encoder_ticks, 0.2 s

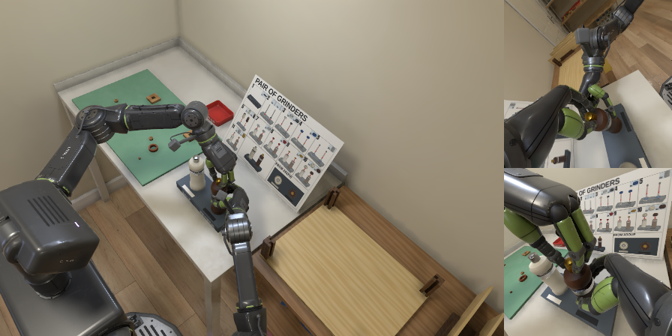R joints 53 20 -53 100 -130 54 -108, 519 94 109, -12 78 -61, 99 15 0, 41, tips 15 17 124, 24 73 125, 6 73 124, -10 43 56, -22 42 51. L joints 97 38 -82 84 113 -72 -34, 519 103 181, 1 1 -100, -18 98 1, 11, tips 16 -34 124, 24 -61 125, 6 -60 125, -10 -42 57, -22 -41 51. Torso joints 322. Base. Camera 82 -447 1113, 46 44 -78, 75 -65 7
2652,2275,1449,3182,572,2660,816,41,15,17,124,24,73,125,6,73,124,-10,43,56,-22,42,51,3148,2480,1116,3002,3336,1233,1660,11,16,-34,124,24,-61,125,6,-60,125,-10,-42,57,-22,-41,51,322,0,0,2048

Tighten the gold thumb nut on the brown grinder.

2651,2276,1449,3183,572,2659,816,26,17,49,116,22,59,122,6,56,119,-11,42,56,-21,41,52,3119,2397,1161,2848,3414,1072,1387,1,15,-48,120,23,-54,123,6,-53,122,-11,-42,57,-21,-42,51,322,0,0,2048
